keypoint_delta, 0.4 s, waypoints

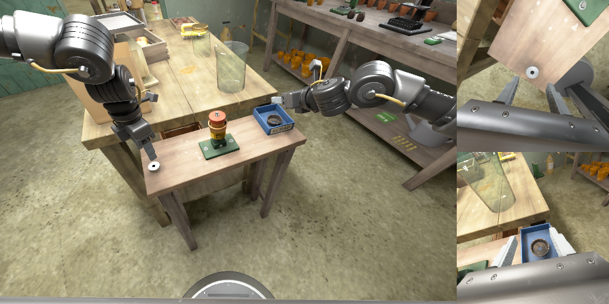R 196 361 566, -28 52 80, 94 0 33, 66. L -242 405 358, 0 100 0, 75 0 -66, 55. Camera 500, 0 76 66, 100 0 0

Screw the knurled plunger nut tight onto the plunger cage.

R501501500500499501500499501 L499575500500500499500500499
